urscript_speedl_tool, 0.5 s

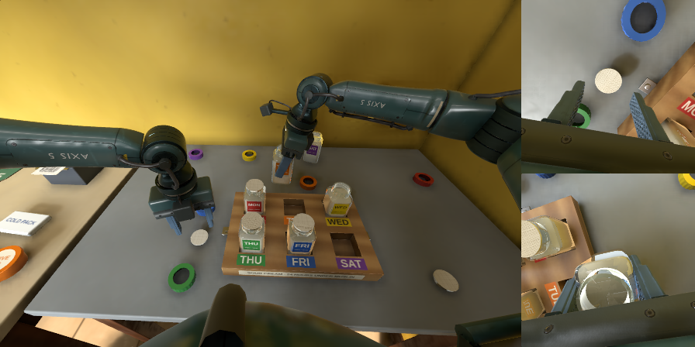R 54 333 415, -27 96 4, 11 -1 99, 54. L -152 382 258, -1 100 1, 96 0 30, 60. Base. Head -8 41. Camera 445, 0 66 75, 100 0 0

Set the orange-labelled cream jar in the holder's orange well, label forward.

speedl(in_tool([-0.072, -0.138, -0.008, 0.04, -0.01, -0.13]), a=5) # right
rq_move(153) # right
speedl(in_tool([0.000, 0.000, 0.002, 0.00, 0.00, 0.00]), a=5) # left
rq_move(116) # left
set_base([0.000, 0.000, 0.000])
set_head([0.00, 0.00])
